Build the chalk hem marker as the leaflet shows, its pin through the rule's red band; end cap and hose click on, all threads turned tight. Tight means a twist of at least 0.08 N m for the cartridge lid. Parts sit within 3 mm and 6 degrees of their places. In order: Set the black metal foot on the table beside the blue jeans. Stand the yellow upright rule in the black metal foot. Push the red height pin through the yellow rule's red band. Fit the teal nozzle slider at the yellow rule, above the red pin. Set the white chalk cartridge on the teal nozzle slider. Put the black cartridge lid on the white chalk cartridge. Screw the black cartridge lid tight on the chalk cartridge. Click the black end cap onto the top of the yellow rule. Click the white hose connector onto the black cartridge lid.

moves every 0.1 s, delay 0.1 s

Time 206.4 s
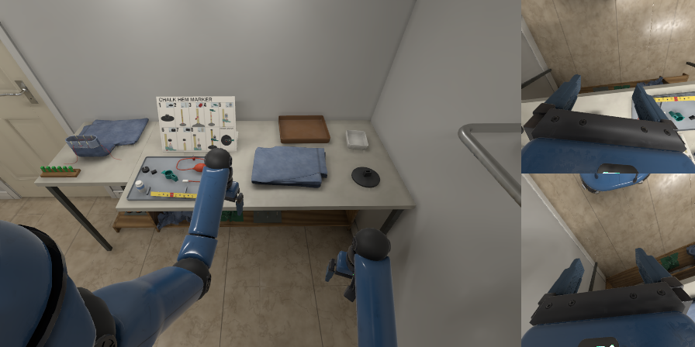C546 R561690318500600500405500531094e555657242 L469683380500600500405500531094e457646304

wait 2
B503500502
B506500505
B508500507
B510500508
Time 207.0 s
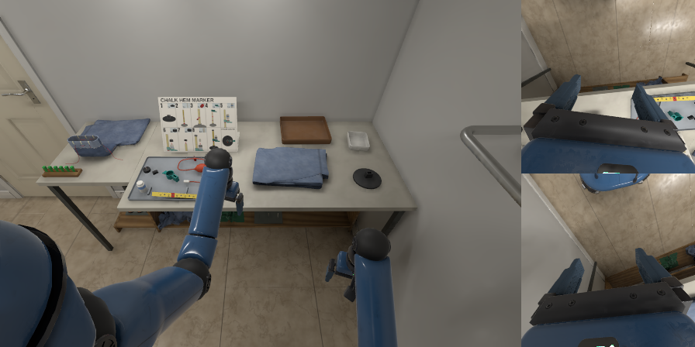C546 R561690318500600501405500531094e555657243 L469683380500600500405500531094e458646304

B513500510
B516501513
L500500500 B518501515
B520500516
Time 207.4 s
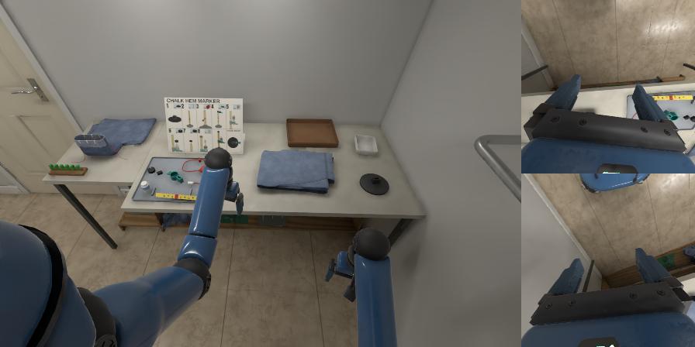C546 R561690318500600500405500531094e555657243 L469683380500600500405500531094e457646304

B522500518
B524501520
B525501521
B527501522
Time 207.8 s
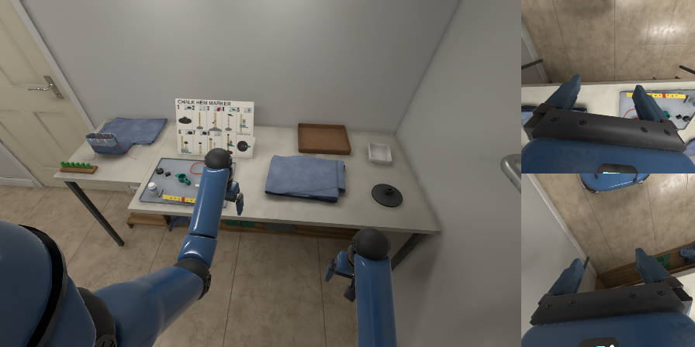C546 R561690318500600500405500531094e555657243 L469683380500600500405500531094e457646304

B529501524
B531501526
B532501527
B533501527
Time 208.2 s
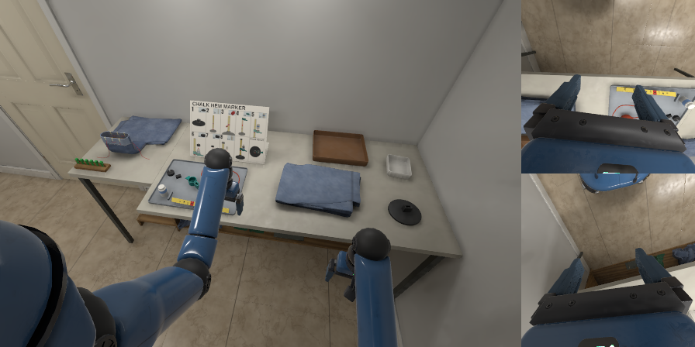C546 R561690318500600500405500531094e555657243 L469683380500600500405500531094e457646304

B534501528
B536501529
B536502529
B536502530
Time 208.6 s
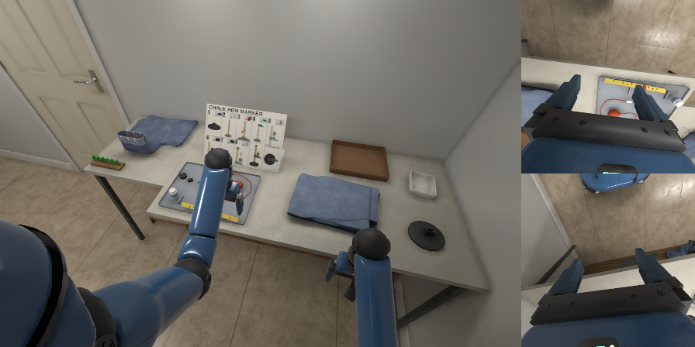C546 R561690318500600500405500531094e555657243 L469683380500600500405500531094e457646304

B536502530
B537501530
B537501530
B536501530
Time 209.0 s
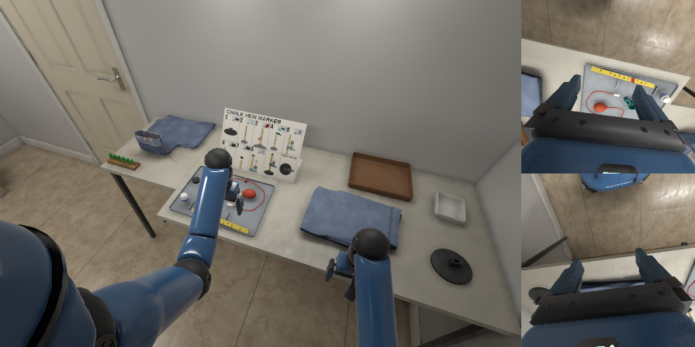C546 R561690318500600500405500531094e555657242 L469683380500600500405500531094e458646304

B535501529
B535501529
B535502529
B534502528
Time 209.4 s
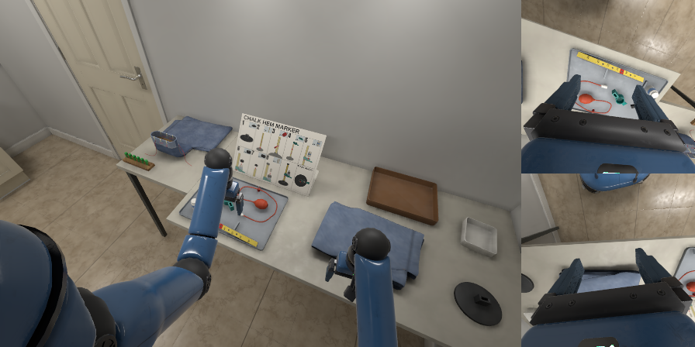C546 R561690318500600500405500531094e555657243 L468683380500600500405500531094e457646304

B532501526
B531501525
B529501524
B528501523
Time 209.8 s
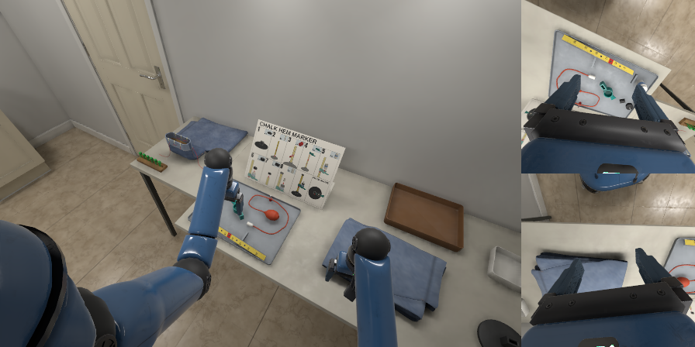C546 R561690318500600500405500531094e555657242 L469684380500600500405500531094e457646304

B526500522
B525500521
B522501519
B520501516
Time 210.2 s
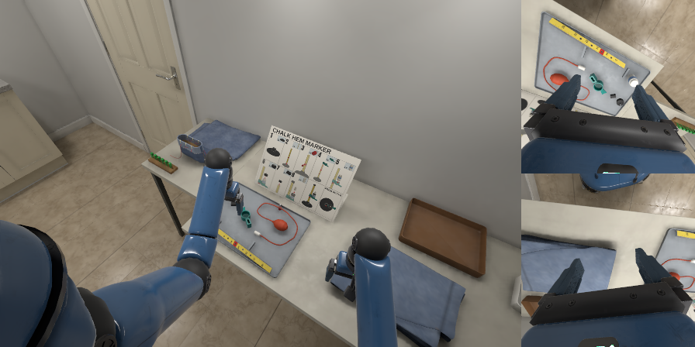C546 R561690318500600500405500531094e555657242 L469684380500600500405500531094e457646304

B518501514
B516500513
B513500511
B511500509
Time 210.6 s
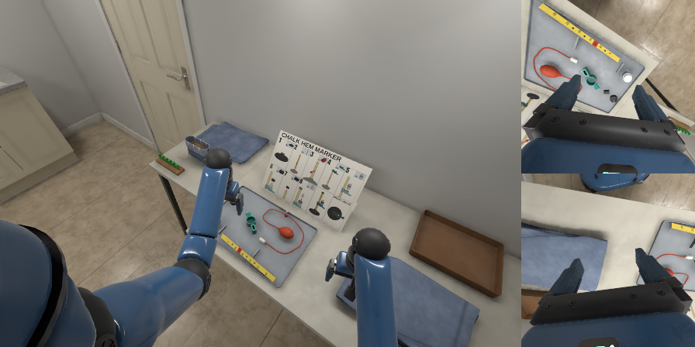C546 R561690318500600500405500531094e555657242 L469684380500600500405500531094e458646303

B509500507
B506500505
hold
hold
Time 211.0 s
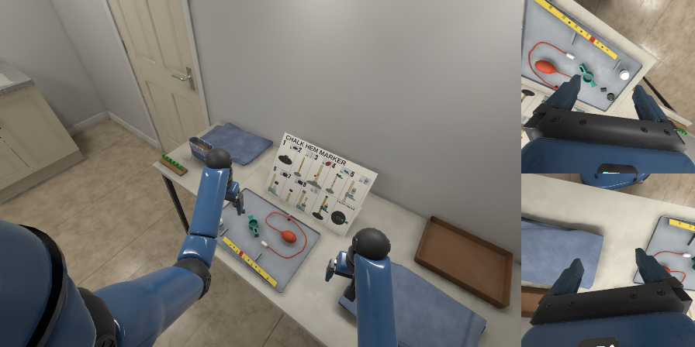C546 R561690318500600500405500531094e555657242 L469684380500600500405500531094e457646303

hold
R500501499 L500500499
R500507500e500507500 L500507500e500507500
R500515500e500516500 L500515501e500516500
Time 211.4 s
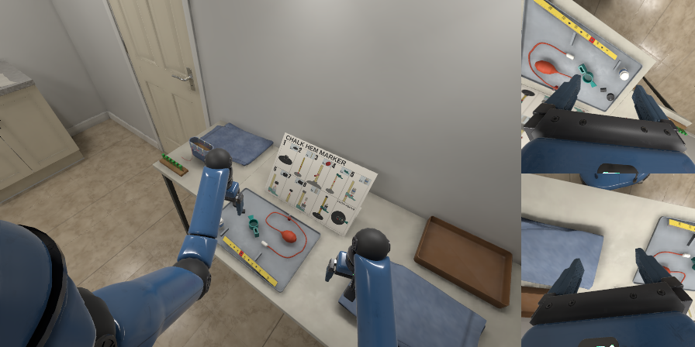C546 R561691319500600501405500531094e555657243 L469684380500600500405500531094e458646304

R500521500e500521500 L500522501e500521500
R500525501e500521499 L500525500e500522499
R500524500e500520499 L500524499e500521499
R500521499e500520500 L500521499e500520500
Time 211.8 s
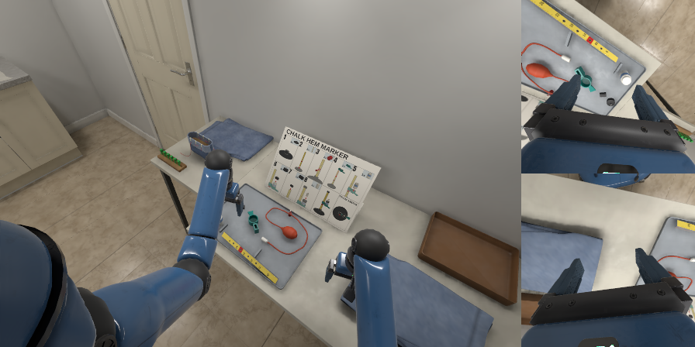C546 R561692318500600500405500531094e555657242 L469685380500600500405500531094e457646303

R500518499e500520501 L500518500e500520500
R500513500e500520502 L500512500e500519502
L500504500
hold
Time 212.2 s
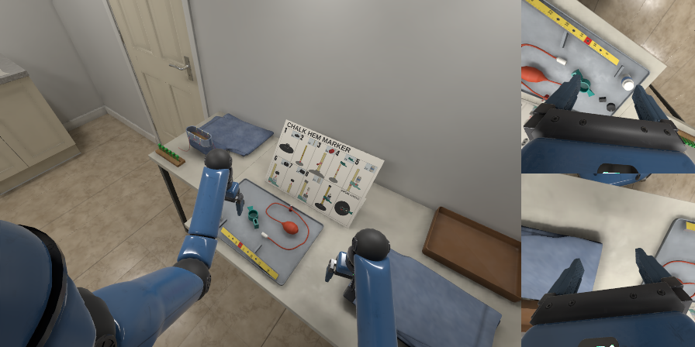C546 R561690318500600500405500531094e555657242 L469683380500600500405500531094e457646304

hold
L500501499
hold
R503500498500501500500
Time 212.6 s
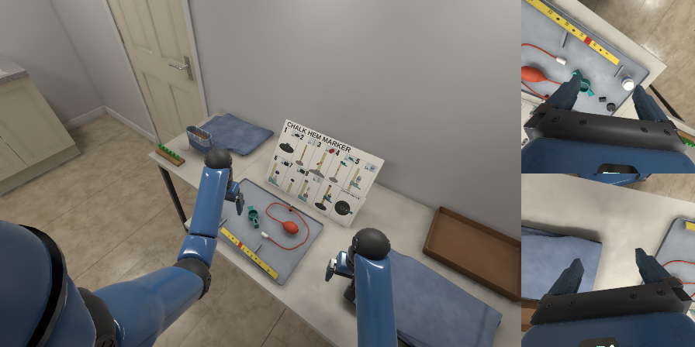C546 R561690318500600500405500531094e555657243 L469684380500600500405500531094e458646304

R514502492501506498500
R526503485502513495495
R537504477503519494500
R546505472504522493491
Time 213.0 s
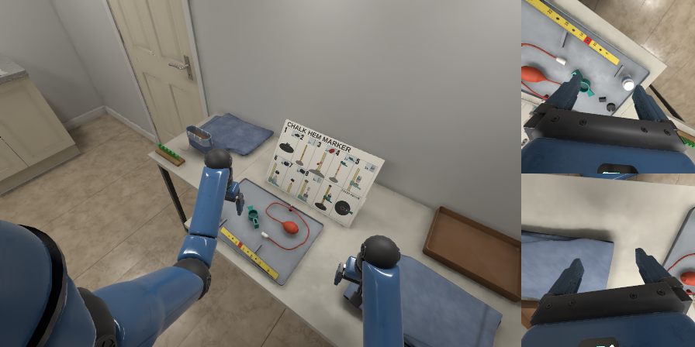C546 R572691312506600503412504548094e555658235 L469684380500600500405500531094e458646304

R550506469504523491500
R551506469504524491492
R551506469504524491500
R551506469503523490496
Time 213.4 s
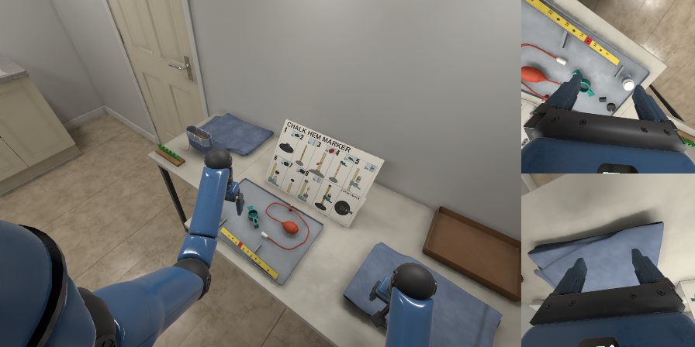C546 R594694298520598504436510576082e553659225 L469684380500600500405500531094e457646304

R551505469503523490500
R551505468503523490497
R551505468503522490500
R551505468503521490496
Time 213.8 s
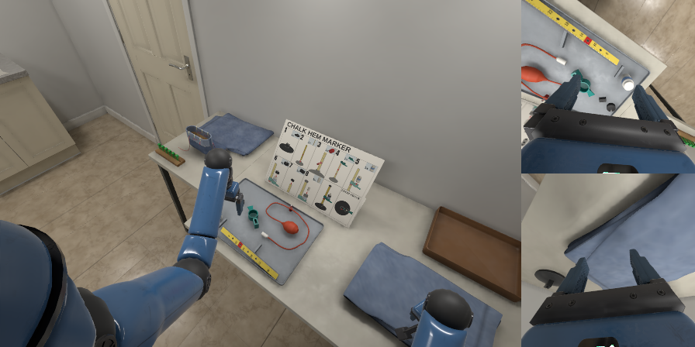C546 R617697284534594499468512594075e550658221 L469684380500600500405500531094e457646304

R551506467502521489500
R551505467501520489496
R551505467501520490500
R551504468502519490497
